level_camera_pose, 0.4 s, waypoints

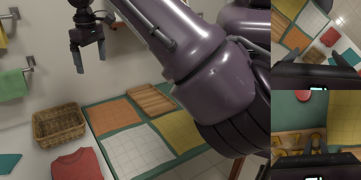R 350 573 853, 0 100 0, -89 0 -46, 24. L -156 243 603, 0 100 0, -45 0 -89, 110. Base. Camera 648, -2 51 86, 100 4 0
R588643463500600500411500454024 L461561401500600500455500411110 B500500500

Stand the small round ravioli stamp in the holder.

R588645463500600500411500454000
